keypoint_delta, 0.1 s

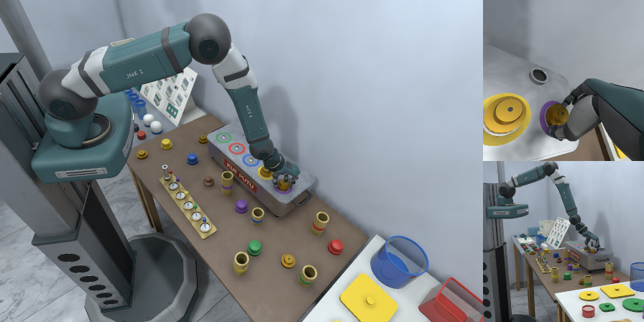R 203 759 625, 0 100 0, 99 0 14, 27, tips 15 17 124, 15 73 125, 7 44 64. Camera 900, 4 72 69, 100 -6 0

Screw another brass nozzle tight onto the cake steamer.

R500500500514500502485500498t501504499i501497499m500500502
